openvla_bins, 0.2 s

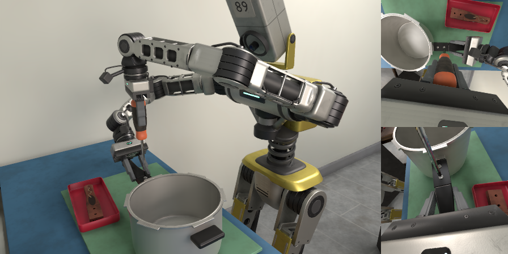R -162 154 1004, 43 83 -35, -84 22 -50, 40. L -146 -22 902, 3 94 35, -36 -31 88, 35. Base. Camera 611, -3 -94 -35

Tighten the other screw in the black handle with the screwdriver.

128 128 128 128 128 128 70 128 129 127 125 43 96 58 128 128 128
